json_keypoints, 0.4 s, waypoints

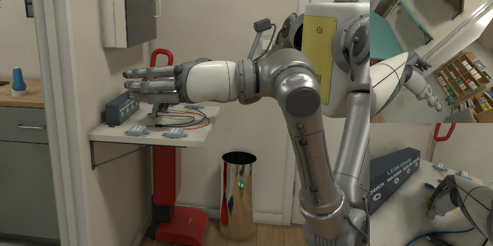R 569 -573 21, 36 -9 -93, -25 -97 0, 0, tips 18 40 122, 19 62 123, 7 47 73, -11 44 65. L 546 324 365, 70 -70 -9, -71 -71 2, 104, tips 9 10 133, 25 -112 135, 6 -113 135, -11 -113 131. Base. Camera 542 1024 489, -6 -95 -30, -100 7 -1
{"right": {"points": [526.1, -561.8, 132.9, 571.6, -563.0, 21.4, 566.7, -582.4, 21.4], "thumb": [17.9, 39.6, 121.7], "index": [18.8, 62.2, 123.3], "middle": [6.7, 47.2, 73.4], "ring": [-10.7, 43.9, 65.3]}, "left": {"points": [461.7, 408.1, 376.2, 502.5, 279.8, 366.1, 589.8, 367.4, 363.7], "thumb": [8.8, 9.9, 133.1], "index": [24.9, -112.5, 134.8], "middle": [6.5, -112.5, 135.3], "ring": [-11.4, -113.2, 131.3]}, "base": [0.0, 0.0, 0.000]}

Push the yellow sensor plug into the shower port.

{"right": {"points": [566.5, -548.2, 162.2, 611.8, -549.7, 50.6, 606.8, -569.1, 50.6], "thumb": [18.5, 49.0, 118.4], "index": [20.3, 52.7, 118.9], "middle": [6.7, 47.7, 68.4], "ring": [-10.7, 45.1, 61.3]}, "left": {"points": [462.0, 408.3, 375.9, 502.7, 280.0, 365.9, 590.1, 367.5, 363.4]}, "base": [-0.1, -0.1, 0.000]}
